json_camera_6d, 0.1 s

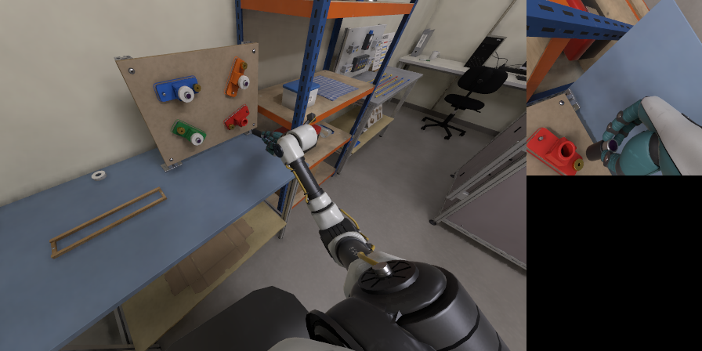R 8 -163 729, -77 -43 47, 27 45 85, 10, tips 16 33 124, 24 57 126, 6 59 125, -10 43 56, -22 41 51. Base. Head -30 42. Camera 1383, 4 -69 -72
{"arm": {"position": [0.008, -0.163, 0.729], "rotation": [0.581, -0.780, 0.232, 0.270, 0.454, 0.849], "gripper": 0.010, "thumb": [0.016, 0.033, 0.124], "index": [0.024, 0.057, 0.126], "middle": [0.006, 0.059, 0.125], "ring": [-0.010, 0.043, 0.056], "little": [-0.022, 0.041, 0.051]}, "base": [0.000, 0.000, 0.000], "head": [-0.521, 0.732]}

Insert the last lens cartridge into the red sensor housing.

{"arm": {"position": [-0.007, -0.182, 0.751], "rotation": [0.655, -0.719, 0.232, 0.229, 0.482, 0.846], "gripper": 0.000, "thumb": [0.017, 0.053, 0.117], "index": [0.022, 0.045, 0.121], "middle": [0.005, 0.049, 0.121], "ring": [-0.010, 0.043, 0.056], "little": [-0.021, 0.041, 0.051]}, "base": [0.000, 0.000, 0.000], "head": [-0.520, 0.732]}
